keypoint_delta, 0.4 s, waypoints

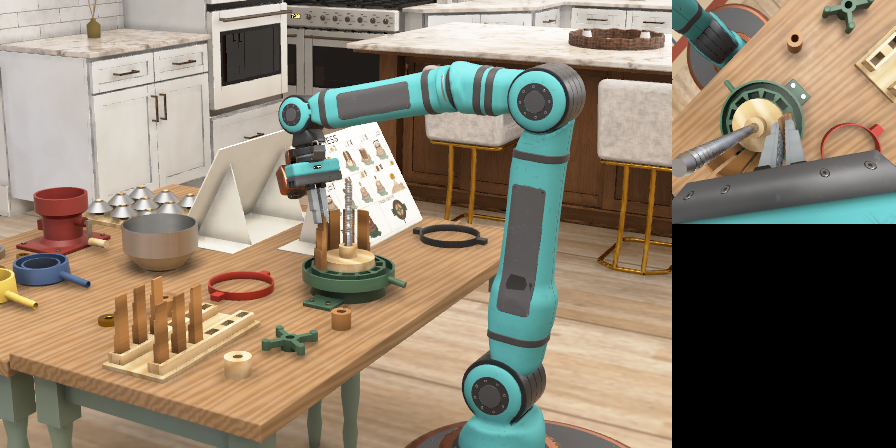R -32 622 2196, 17 95 -28, -87 1 -49, 6. Camera 798, 0 28 96, 100 0 0

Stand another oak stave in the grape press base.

R498511498497500500507500506
